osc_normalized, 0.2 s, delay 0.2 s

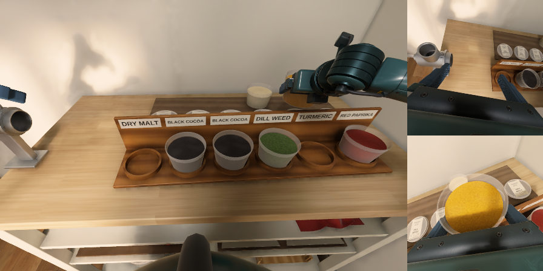R 566 -302 1009, 78 -17 -60, -21 -98 1, 100. L 419 381 1090, 70 -10 -71, -14 -99 0, 110. Base. Head -2 41. Camera 114 -3 1246, 75 -3 -66, -4 -100 0

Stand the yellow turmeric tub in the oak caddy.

[-0.236, -0.120, -0.033, -0.001, -0.003, 0.036, -0.64, 0.000, 0.000, 0.000, 0.000, 0.000, 0.000, -1.00, 0.000, 0.000, 0.000, 0.000, 0.000]
